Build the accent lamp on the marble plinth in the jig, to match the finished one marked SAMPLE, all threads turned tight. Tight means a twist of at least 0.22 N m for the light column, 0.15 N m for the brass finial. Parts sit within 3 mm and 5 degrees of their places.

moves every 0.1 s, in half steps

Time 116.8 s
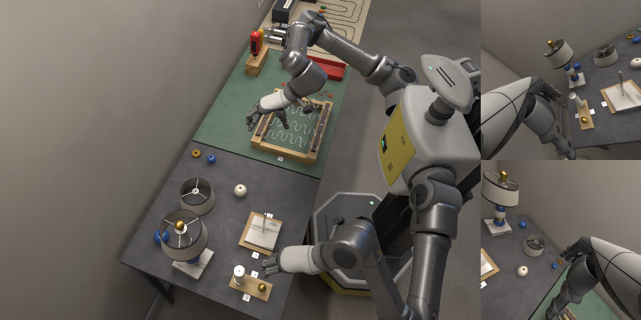C555 R518704429500600500400500506104t509490633i525612635m507613635r489613631e556665513 L528720316500600500600500494104t509510633i525388635m506387635r489387631e605727271

R502498502 L502498502
R502494502 L502494502
R502484502e498488498 L502482502e498486500
R502470502e498472500 L502468502e498470500
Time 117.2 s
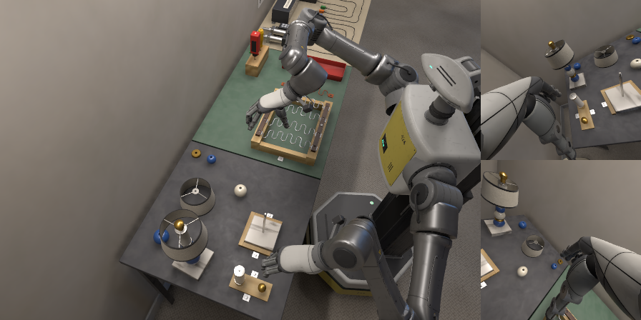C555 R518702429500600500400500506104t509490633i525612635m507613635r489613631e557664513 L528718316500600500600500494104t509510633i525388635m506387635r489387631e605725271

R505456503e498460498 L503454504e498458500
R505446503e500454498 L505446503e496450501
R502444502e500452498 L502444502e496448501
R502448502e500454498 L502448502e496452501
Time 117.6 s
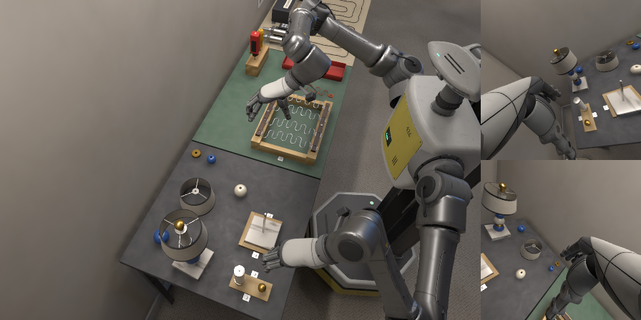C555 R518691429500600500400500506104t509490633i525612635m507613635r489613631e557654513 L528707316500600500600500494104t509510633i525388635m506387635r489387631e605715271

R502456502e498460498 L502454502e498456500
R503456504e498460498 L502454502e498456500
R503454504e498458498 L502452502e498456500
R502454502e498458498 L502454502e498456500
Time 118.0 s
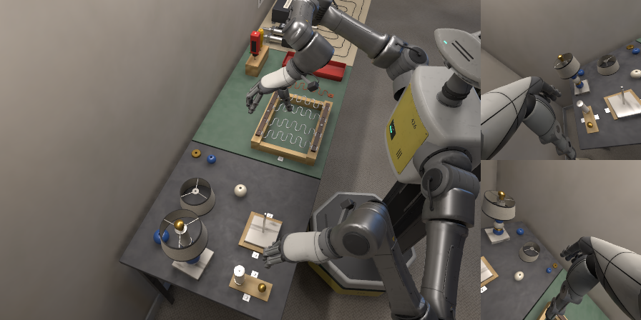C555 R518682429500600500400500506104t509490633i525612635m507613635r489613631e557644513 L528698316500600500600500494104t509510633i525388635m506387635r489387631e605705271

R502456502e498460498 L503456504e498458500
R502456502e498460498 L502456502e498460500
R502462502e498462500 L502460502e500464502
R503474504e496470501 L504474501e502474502
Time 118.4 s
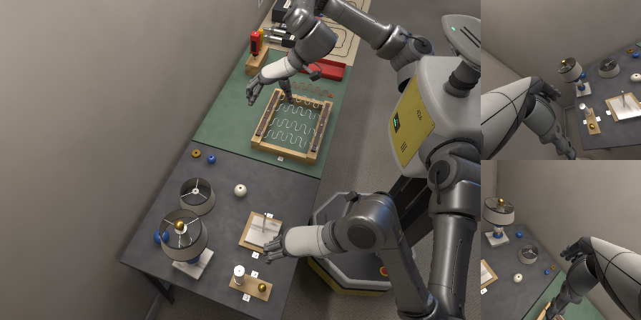C555 R518673429500600500400500506104t509490633i525612635m507613635r489613631e557635513 L528689316500600500600500494104t509510633i525388635m506387635r489387631e605697271

L505488503
hold
hold
hold
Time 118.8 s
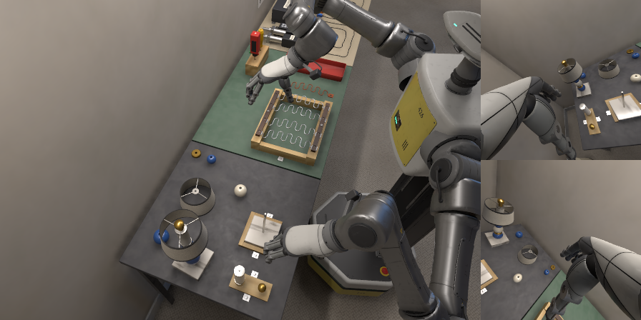C555 R518673429500600500400500506104t509490633i525612635m507613635r489613631e556634513 L528689316500600500600500494104t509510633i525388635m506387635r489387631e605695271

R504496501 L502496502
L502496510500504500500
L501492536500518500500e500470492
L500488565500534500500e489460494
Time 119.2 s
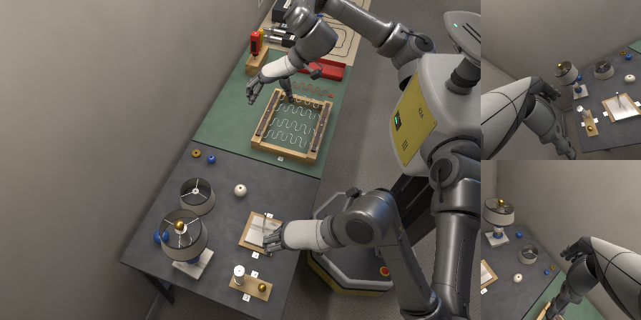C555 R518672429500600500400500506104t509490633i525612635m507613635r489613631e556633513 L528688321501600500599499485104t509510633i525388635m506387635r489387631e605693271

L501484587500546502500
L502482602500554502500
L507482609500556502500
L513484609502554500500e426502537
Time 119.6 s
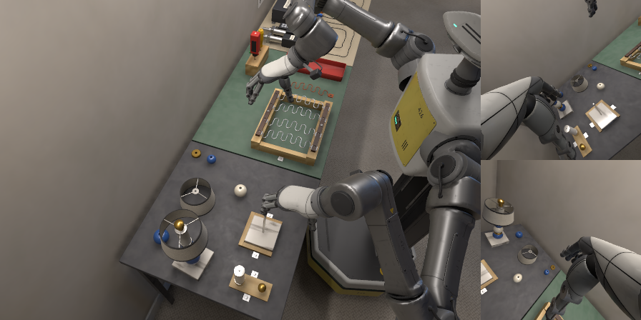C555 R518672429500600500400500506104t509490633i525612635m507613635r489613631e557634513 L528685342500600499586499449104t509510633i525388635m506387635r489387631e595687274

L519486608502548500500
L523486608502540502500
L527486607502528502500
L528486603502520500500
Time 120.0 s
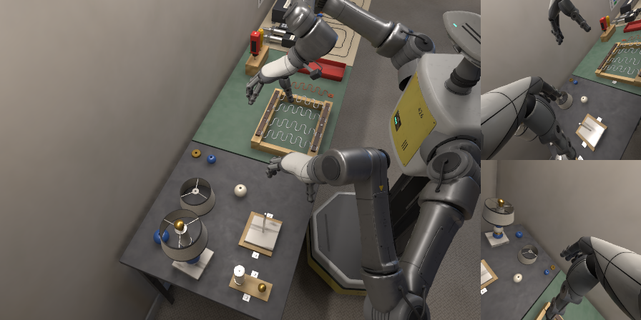C555 R518672429500600500400500506104t509490633i525612635m507613635r489613631e556633513 L532683364500600499570499429104t509510633i525388635m506387635r489387631e580686282

L525488589502516500500
L519492568502512500500e451502542
L513494536
L507496513
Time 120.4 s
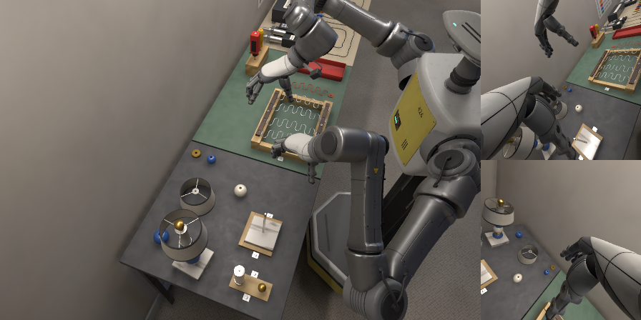C555 R518672429500600500400500506104t509490633i525612635m507613635r489613631e556633513 L534681375500600499565499424104t509510633i525388635m506387635r489387631e570685289

hold
hold
hold
hold
L503496504
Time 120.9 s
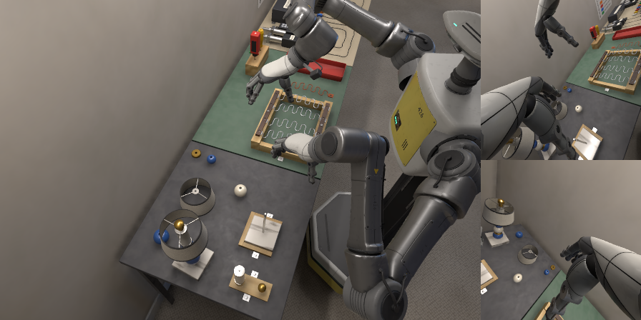C555 R518672429500600500400500506104t509490633i525612635m507613635r489613631e556633513 L534681375500600500565500424104t509510633i525388635m506387635r489387631e570685289

L505496505
hold
hold
hold
B502503503
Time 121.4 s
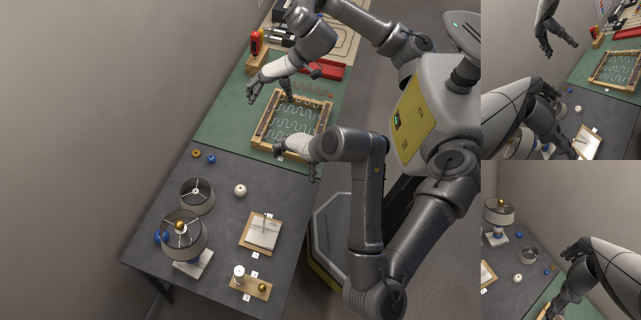C555 R518672429500600500400500506104t509490633i525612635m507613635r489613631e556633513 L535681376500600500565500424104t509510633i525388635m506387635r489387631e569685290

B507511513
B515522527
B522533540
R495502485 B527542550
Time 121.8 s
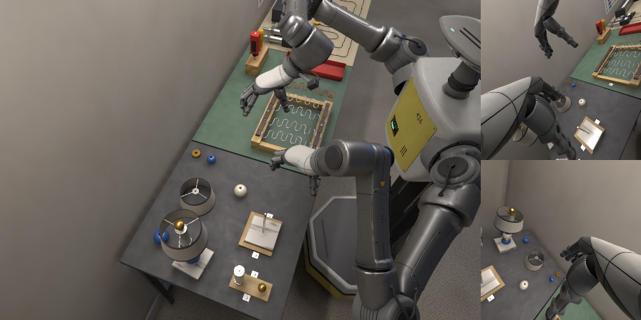C555 R512672412500600499400500499104t509490633i525612635m507613635r489613631e544634497 L532681360500600499571499429104t509510633i525388635m506387635r489387631e573685275

B530549558
B532553563
B532552563
B531549560
